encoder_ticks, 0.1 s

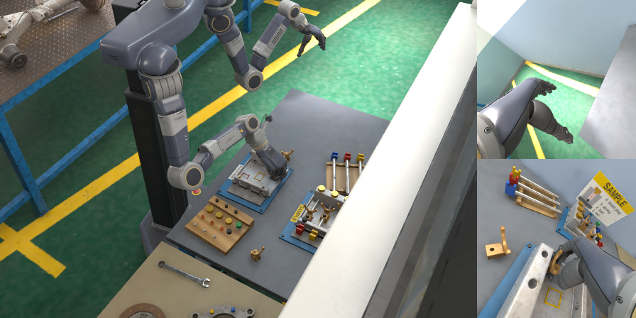R joints 38 29 -105 98 -9 -83 84, 399 -37 36, 0 3 -100, 98 -21 -1, 17, tips 15 28 124, 25 59 126, 6 60 125, -10 43 56, -22 42 51. L joints 34 25 21 110 -4 -97 -10, 361 521 222, 0 0 -100, -67 -74 0, 96, tips 15 12 123, 21 -106 124, 4 -106 125, -13 -107 122, -28 -104 102. Torso joints 619. Base. Camera 747 -1220 1358, -27 65 -71, 93 37 -2
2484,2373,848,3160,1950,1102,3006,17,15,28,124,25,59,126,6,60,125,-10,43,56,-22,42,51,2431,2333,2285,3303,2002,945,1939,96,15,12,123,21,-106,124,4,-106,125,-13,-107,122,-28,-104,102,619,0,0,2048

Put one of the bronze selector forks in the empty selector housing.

2483,2372,849,3158,1950,1103,3006,3,16,34,123,24,56,125,6,58,124,-10,42,56,-22,42,51,2431,2333,2285,3303,2002,945,1939,96,15,12,123,21,-106,124,4,-106,125,-13,-107,122,-28,-104,102,619,0,0,2048
